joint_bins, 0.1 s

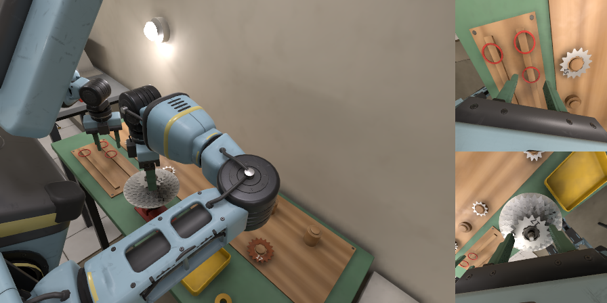R joints 125 14 -86 108 -79 95 -57, 391 -1 157, -1 -3 -100, -47 -88 3, 72. L joints 110 68 -89 121 86 -87 118, 421 320 50, 1 -1 -100, 90 -43 1, 52. Torso joints 414. Base. Camera 139 -455 652, 61 49 -62, 69 -72 10

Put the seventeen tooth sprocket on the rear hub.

128 129 128 128 128 128 128 136 128 128 128 128 128 128 128 121 128 128 128 128
